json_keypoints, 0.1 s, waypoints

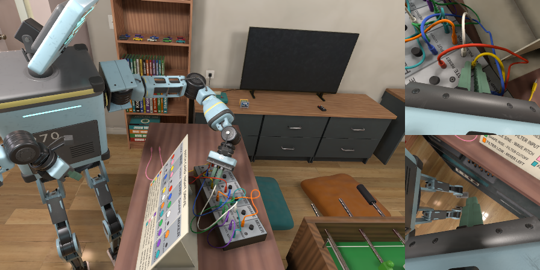R 286 7 185, -16 50 -85, 95 30 0, 0. L 443 465 66, 35 -60 -72, -87 -49 -1, 8. Base. Camera 1005 -9 781, -68 48 -55, 54 84 7
{"right": {"points": [305.0, -53.1, 287.2, 276.6, 4.0, 185.1, 295.6, 10.1, 185.1]}, "left": {"points": [402.0, 537.7, 152.2, 431.1, 458.5, 65.7, 455.7, 472.4, 66.0]}, "base": [0.0, 0.0, 0.000]}

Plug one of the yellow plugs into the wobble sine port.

{"right": {"points": [307.6, -51.0, 287.0, 277.9, 5.9, 185.1, 297.2, 12.1, 185.0]}, "left": {"points": [402.7, 538.3, 136.9, 434.1, 463.3, 48.2, 451.5, 473.1, 48.3]}, "base": [0.2, 0.0, 0.000]}
